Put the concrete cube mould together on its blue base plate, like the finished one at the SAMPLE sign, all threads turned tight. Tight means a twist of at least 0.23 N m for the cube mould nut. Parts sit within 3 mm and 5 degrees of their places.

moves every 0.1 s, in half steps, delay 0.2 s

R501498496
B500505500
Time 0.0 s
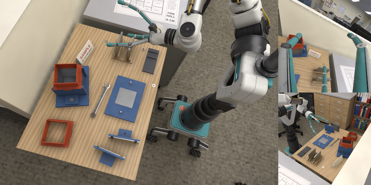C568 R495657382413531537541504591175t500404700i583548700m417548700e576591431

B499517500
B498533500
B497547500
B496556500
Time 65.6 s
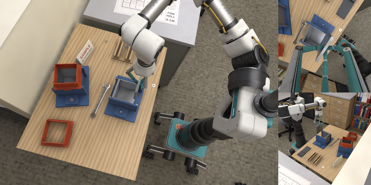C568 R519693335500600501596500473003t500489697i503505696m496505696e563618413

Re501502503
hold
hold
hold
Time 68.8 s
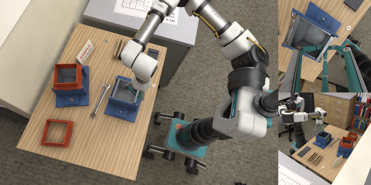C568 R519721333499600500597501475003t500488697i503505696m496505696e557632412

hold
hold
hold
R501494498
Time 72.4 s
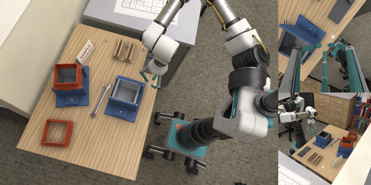C568 R537715351498600500598502482026t500481699i517509700m483510700e578630429

R520544516
hold
R504504499
R501498498
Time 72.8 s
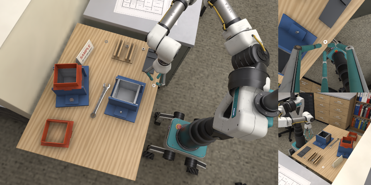C568 R545727358500600500599500486026t500481699i517509700m483510700e586637434

hold
hold
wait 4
R503522499
R503548499e497520501
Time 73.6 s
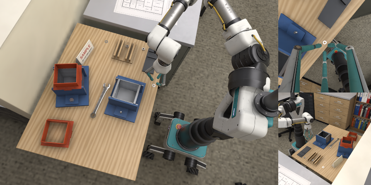C568 R545728358500600500599500486026t500481699i517509700m483510700e586637434

R503570499
R501576496
R503566497
R503552497
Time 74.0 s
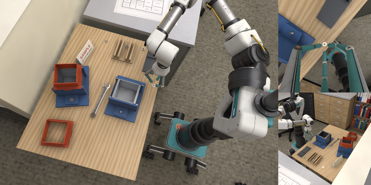C568 R545736358500600500599500486026t500481699i517509700m483510700e585640434

R503530499
hold
hold
Rt500503500i497499500m503498500
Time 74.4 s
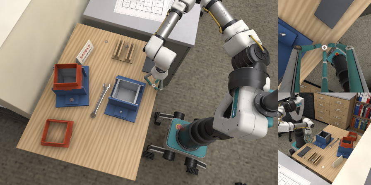C568 R545744358500600500599500486026t500481699i517509700m483510700e583645433

Rt500505500i495498500m505497500
hold
Rt500505500i495498500m505497500
Rt500505500i495497500m505497500
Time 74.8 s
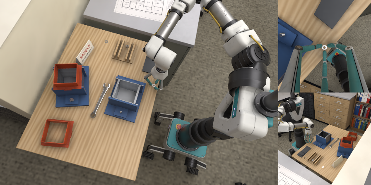C568 R545744358500600500599500486019t500484699i515508700m486508700e583645433

Rt500505500
Rt500505500i495497500m505497500
Rt500505500i495497500
Rt500505500m505497500
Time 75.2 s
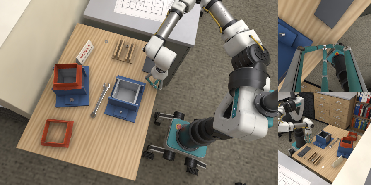C568 R545744358500600500599500486009t500490699i510506700m490506700e583645433

Rt500502499i498499499m503498499
Rt500506497i492495496m508495496
Rt500508496i490494495m510494495
Rt500508497i490494496
hold
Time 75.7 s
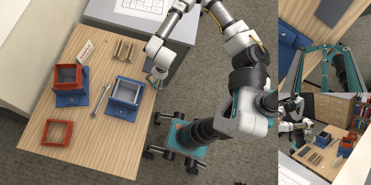C568 R545744358500600500599500486007t500491700i509505700m491505700e583645433

hold
R496484499500496500500
R488462498500492500500
R467434499499486502500e503466497
R445414499501478503500
R426404499504474512500
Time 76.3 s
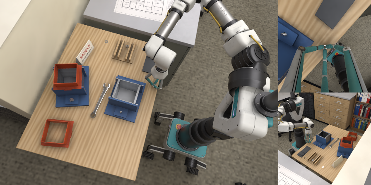C568 R545742358500600500599500488007t500492699i509505700m491506700e583644433

R417404500507470522500
R411410500504470531500
R408418503501470532500
R405440504489472517500e513490505
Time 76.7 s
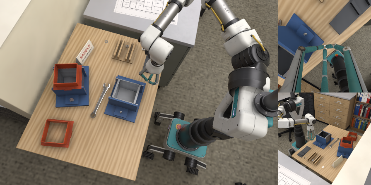C568 R533728358495600501600505501007t500492699i509505700m491506700e582636432

R411464506480474501500
R430498507471478485500
R453528506471482479500
R479556505478488484500
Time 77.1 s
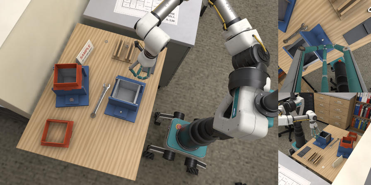C568 R517716359483598495597517518007t500492699i509505700m491506700e583633432

R494574500
R501574496
R503562497
R501538498
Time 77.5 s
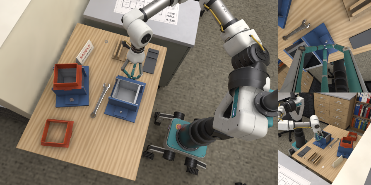C568 R511724359494598481597510524007t500492699i509505700m492506700e581641432

hold
hold
hold
hold
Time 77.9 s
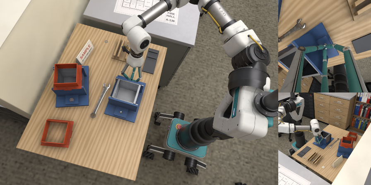C568 R511732359494598480597511524007t500492699i509505700m492506700e580645432

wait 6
R501500496
R501504496
R499510496501500498500
R499512496499500497500
R499512497
